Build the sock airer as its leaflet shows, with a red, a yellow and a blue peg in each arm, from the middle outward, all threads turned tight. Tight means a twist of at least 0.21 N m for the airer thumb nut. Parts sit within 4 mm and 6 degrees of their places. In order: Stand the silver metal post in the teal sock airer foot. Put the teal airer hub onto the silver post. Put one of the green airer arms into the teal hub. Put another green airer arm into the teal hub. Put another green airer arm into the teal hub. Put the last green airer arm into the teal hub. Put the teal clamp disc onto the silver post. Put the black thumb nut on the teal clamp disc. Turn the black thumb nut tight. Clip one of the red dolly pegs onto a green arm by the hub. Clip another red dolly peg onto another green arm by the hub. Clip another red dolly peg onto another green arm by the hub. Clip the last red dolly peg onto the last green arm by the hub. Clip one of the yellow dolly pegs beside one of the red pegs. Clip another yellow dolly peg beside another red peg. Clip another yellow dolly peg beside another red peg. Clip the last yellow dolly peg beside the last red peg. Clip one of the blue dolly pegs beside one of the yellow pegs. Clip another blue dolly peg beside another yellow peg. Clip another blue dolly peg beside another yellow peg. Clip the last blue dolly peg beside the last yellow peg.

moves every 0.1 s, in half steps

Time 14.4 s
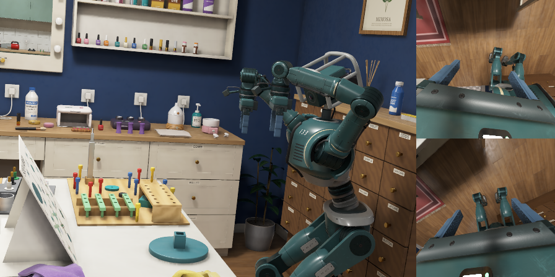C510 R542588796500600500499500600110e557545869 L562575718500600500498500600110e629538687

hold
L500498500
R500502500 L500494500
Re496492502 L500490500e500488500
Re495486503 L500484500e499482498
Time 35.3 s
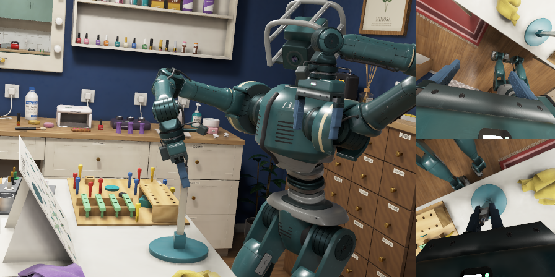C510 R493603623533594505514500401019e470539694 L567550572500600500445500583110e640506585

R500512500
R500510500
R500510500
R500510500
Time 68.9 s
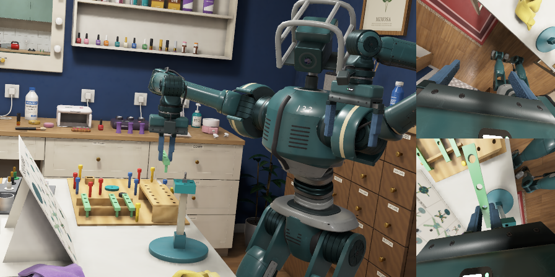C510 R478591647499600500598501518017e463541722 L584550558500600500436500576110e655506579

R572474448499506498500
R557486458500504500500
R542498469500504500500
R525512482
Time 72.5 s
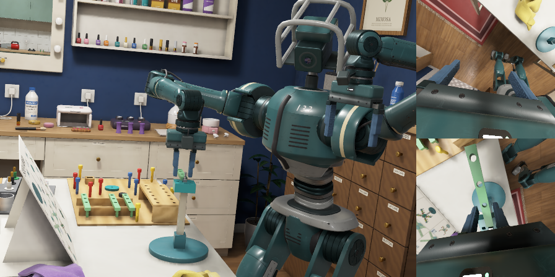C510 R490600638500600500599500515032e462542707 L584550558500600500435500576110e656506579

R498468501
R492462506
R483466516e503484523
R466482534500498500500e504492546
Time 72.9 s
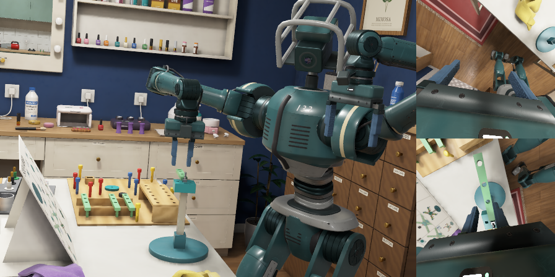C510 R487592640499600500599501515032e463538710 L584551557500600500435500576110e656506579

R448500550500494500500
R431522566500494500500
R420538576500494500500
R416544581500492500500
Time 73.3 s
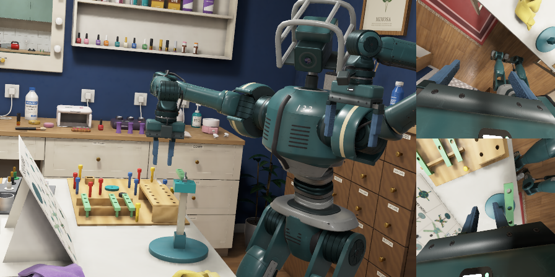C510 R471598655500600499598500520032e464543728 L584550558500600500435500576110e656506579

R417544578500492500500
R416544581501494502500
R416546581501494502500
R419546577501492502500e526512549
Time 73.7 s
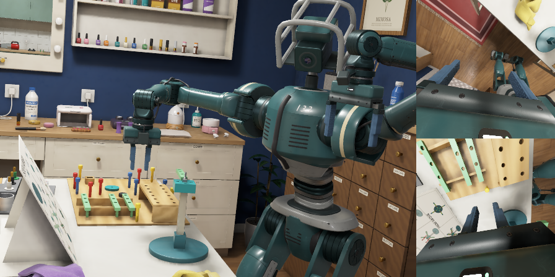C510 R453608673500600500597500525032e470550745 L584550558500600500435500576110e656506579

R419550577500492500500
R429560567500494500500
R443572555501496502500
R464572535
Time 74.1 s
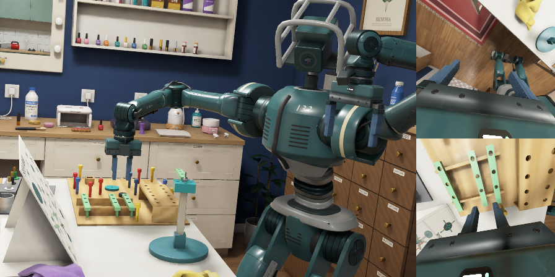C510 R439620685500600500596500529032e474553751 L584550558500600500435500576110e656506579

R480568517
R492550506500498500500
R498532501
R500516500
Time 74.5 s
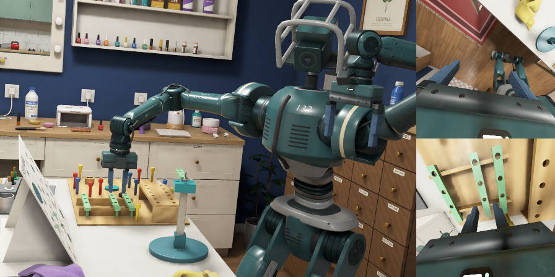C510 R437632688500600500595500530032e473556750 L584550558500600500435500576110e656506579

hold
hold
hold
R499514498
R499528498
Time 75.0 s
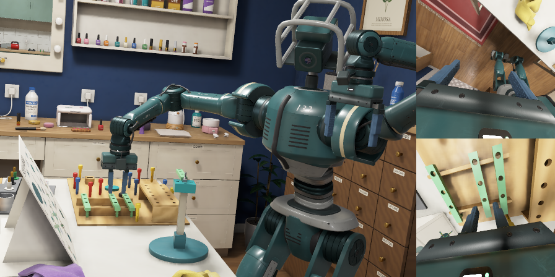C510 R436633688500600500595500530032e473556750 L584550558500600500435500576110e656506579

R499538498
R497540499
R498534501
R500524500
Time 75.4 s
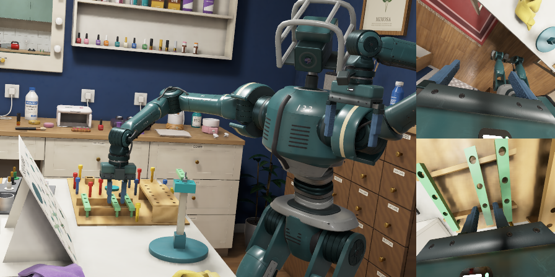C510 R436641688500600500595500530032e472558748 L584550558500600500435500576110e656506579

R502512499
R500504500
hold
R500500500500502500468
hold
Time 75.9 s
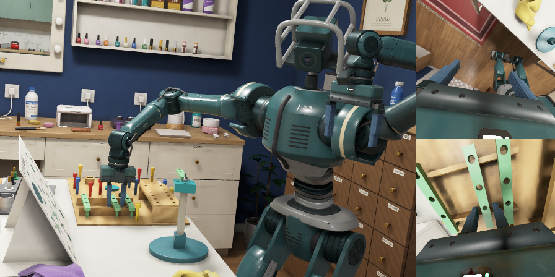C510 R436643688500600500596500529032e471558747 L584550558500600500435500576110e656506579

hold
hold
hold
hold
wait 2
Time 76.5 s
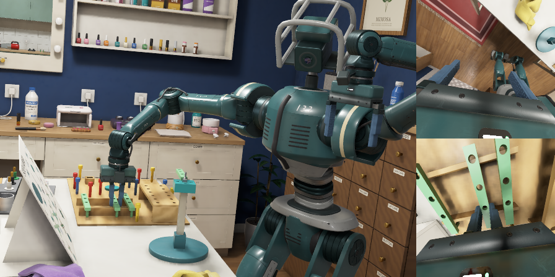C510 R436643688500600500596500529017e471559748 L584550558500600500435500576110e656506579

R500482500
R500462500500498500500
R503438496500496500500
R507418492500490500500
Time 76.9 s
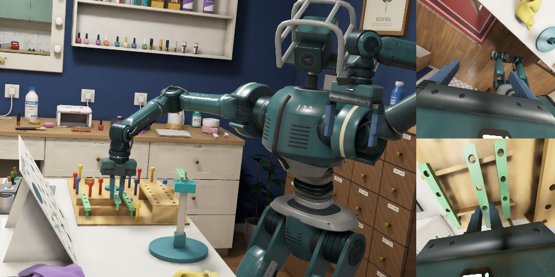C510 R436635687500600500595500531017e473557750 L584550558500600500435500576110e656506579

R520404474500472500500e502476504 Le500500500
R533398455500452500500e495472491
R543410441500436500500
R549424431500426500500
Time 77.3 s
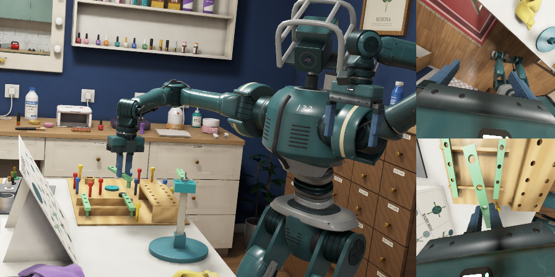C510 R443614679500600499580501560017e472552748 L584550558500600500435500576110e656506579

R552438427498422501500
R552450427498424501500
R554454426498422501500
R553458429498422501500e480476445
